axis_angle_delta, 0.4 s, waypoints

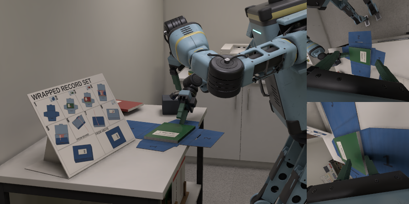R 422 -170 36, 27 71 -66, -24 -61 -75, 40. L 396 105 275, -19 -43 -88, 56 69 -46, 110. Base. Camera 423 1621 564, 6 -97 -24, -100 -6 -1

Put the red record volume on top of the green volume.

right position: -0.7 -2.6 3.2; rotation: -0.36 0.16 -0.92 2.7
left position: 0.0 0.0 0.0
base: 0.0 0.0 0.0
